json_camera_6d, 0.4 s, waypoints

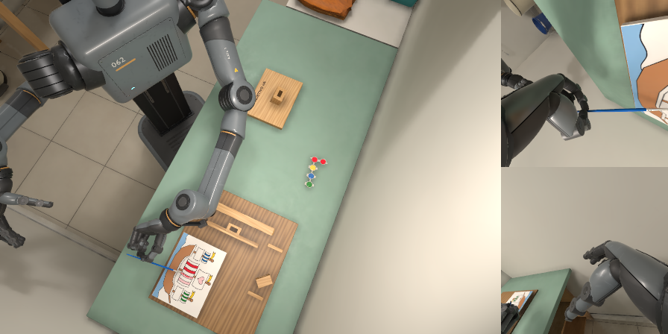R -584 150 722, 74 57 37, -53 82 -22, 96, tips 17 -13 122, 29 106 124, 6 107 125, -18 107 121. L -307 261 754, -35 92 -19, 83 21 -51, 0, tips 17 -38 107, 24 -50 109, 6 -44 69, -13 -41 61. Camera 1654, 1 -26 -97
{"right": {"position": [-0.584, 0.150, 0.722], "rotation": [0.426, 0.031, -0.904, -0.527, 0.821, -0.220], "gripper": 0.096, "thumb": [0.017, -0.013, 0.122], "index": [0.029, 0.106, 0.124], "middle": [0.006, 0.107, 0.125], "ring": [-0.018, 0.107, 0.121]}, "left": {"position": [-0.307, 0.261, 0.754], "rotation": [0.429, 0.337, 0.838, 0.833, 0.210, -0.511], "gripper": 0.000, "thumb": [0.017, -0.038, 0.107], "index": [0.024, -0.050, 0.109], "middle": [0.006, -0.044, 0.069], "ring": [-0.013, -0.041, 0.061]}}

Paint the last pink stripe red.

{"right": {"position": [-0.584, 0.150, 0.722], "rotation": [0.426, 0.031, -0.904, -0.527, 0.820, -0.221], "gripper": 0.096, "thumb": [0.017, -0.013, 0.122], "index": [0.029, 0.106, 0.124], "middle": [0.006, 0.107, 0.125], "ring": [-0.018, 0.107, 0.121]}, "left": {"position": [-0.309, 0.257, 0.747], "rotation": [0.429, 0.337, 0.838, 0.833, 0.212, -0.511], "gripper": 0.000, "thumb": [0.018, -0.041, 0.106], "index": [0.024, -0.046, 0.106], "middle": [0.006, -0.044, 0.069], "ring": [-0.013, -0.041, 0.062]}}
